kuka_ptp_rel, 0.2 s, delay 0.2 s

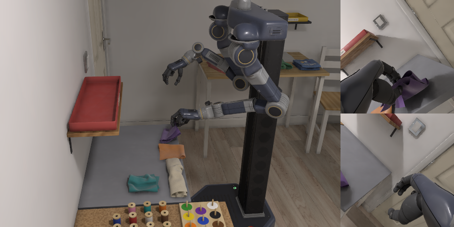R joints 27 -24 8 138 41 -76 -45, 334 -231 216, 25 6 -97, 93 25 26, 40, tips 15 19 124, 24 74 125, 6 74 125, -10 41 66, -21 39 60. L joints -1 -33 -36 94 65 33 -73, 335 10 75, 60 -6 -80, -80 8 -60, 2, tips 16 -42 121, 23 -59 124, 7 -58 124, -10 -43 56, -22 -42 51. Torso joints 652. Base. Camera 515 1616 942, -8 -89 -44, -100 9 0

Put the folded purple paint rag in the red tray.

R: PTP_REL {A1 0.00, A2 -0.08, A3 -0.02, A4 -0.05, A5 0.01, A6 0.11, A7 -0.07}
R: GRIP(39.7)
L: PTP_REL {A1 2.16, A2 -0.84, A3 -0.11, A4 3.70, A5 2.27, A6 -2.84, A7 -4.37}
L: GRIP(0.0)
